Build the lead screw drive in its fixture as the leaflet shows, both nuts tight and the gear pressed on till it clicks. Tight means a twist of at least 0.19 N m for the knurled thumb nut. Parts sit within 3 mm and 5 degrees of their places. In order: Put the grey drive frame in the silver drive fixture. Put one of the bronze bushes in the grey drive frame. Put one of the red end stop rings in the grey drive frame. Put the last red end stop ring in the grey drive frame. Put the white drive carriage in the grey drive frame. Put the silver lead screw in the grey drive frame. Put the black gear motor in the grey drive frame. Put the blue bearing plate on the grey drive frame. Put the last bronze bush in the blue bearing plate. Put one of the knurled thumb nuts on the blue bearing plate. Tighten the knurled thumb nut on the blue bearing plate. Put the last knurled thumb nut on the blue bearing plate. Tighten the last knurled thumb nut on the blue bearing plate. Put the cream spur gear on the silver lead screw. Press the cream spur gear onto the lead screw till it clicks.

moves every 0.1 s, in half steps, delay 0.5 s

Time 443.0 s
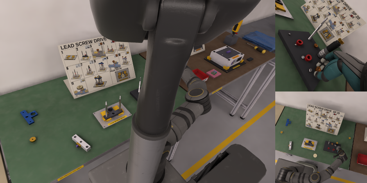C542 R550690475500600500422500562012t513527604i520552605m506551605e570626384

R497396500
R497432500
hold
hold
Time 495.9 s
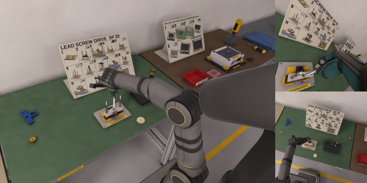C542 R485659420501600500514500599001t513533604i520546605m505547605e540594343

R500500500506500498500t500505498i499497499m500498499
R500506500
R500510500504500499500t500504499
R501518502
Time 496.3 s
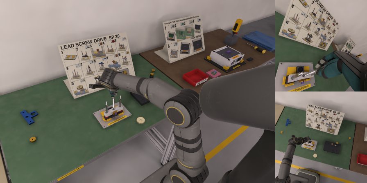C542 R484659420500600500514500599002t513532604i520546605m505548605e540594343

R501524502
R501528502
R500530500
R500530500
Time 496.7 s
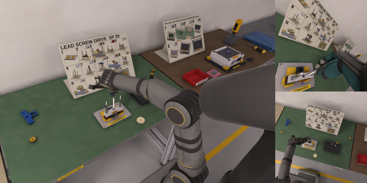C542 R484660420501600503514497599001t513533604i520546605m505548604e540594342

R500530500t500505499
R501530502
R501528502
R501520502
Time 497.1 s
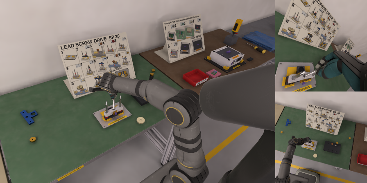C542 R484664420501600504514496599001t513533604i520545605m505548604e539594343

Rt501503499
Rm500498500
Rt501502499i500499500m501499500
Rt500502499
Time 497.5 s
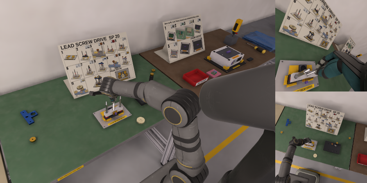C542 R484669420501600504514496599001t512533604i520546605m505548604e538595344

hold
Rt500501500i500499500m500499500
Rt500501500i499500500m499500500
R500482500t500499500i500501500m499501500
